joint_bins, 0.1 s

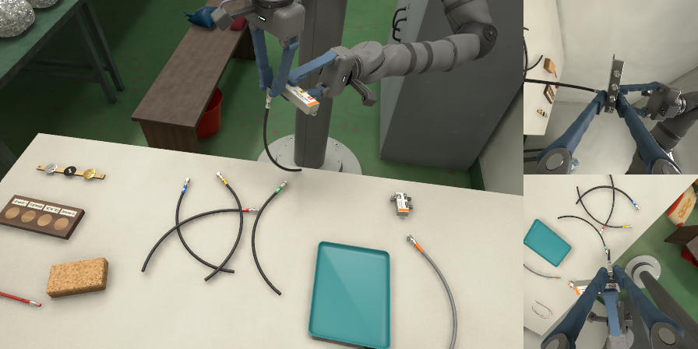R joints 93 9 -69 56 130 -138 -43, 661 -74 297, 4 -2 -100, -64 -76 -1, 10. L joints 43 29 -62 105 -48 -24 21, 637 -43 280, 73 -64 25, -15 21 97, 16. Camera 1228 13 753, -61 -13 -78, -16 99 -4

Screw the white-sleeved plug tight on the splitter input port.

128 128 128 128 128 128 128 0 133 130 122 129 128 123 118 1
